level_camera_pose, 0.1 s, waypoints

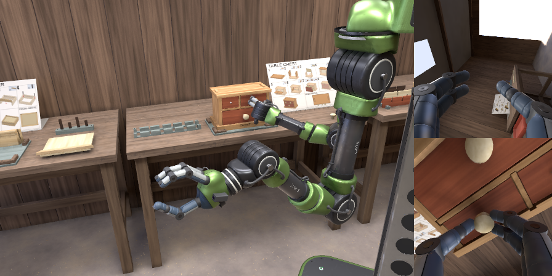R 221 533 1592, -23 -1 97, -85 -49 -20, 21, tips 0 -20 145, 12 18 146, -12 18 146. L -110 375 562, -86 -25 -44, -23 97 -11, 40, tips 0 29 145, 12 -28 147, -12 -28 147. Base. Camera 1489, -2 41 91, 100 5 0
R555633648477499597415451480021t500500500i500500500m500500500 L473594391414475456477597489040t500500500i500500500m500500500 B500500500

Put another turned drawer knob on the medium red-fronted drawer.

R555634648477500597462408491007t500509497i500492498m500492498 L472594391
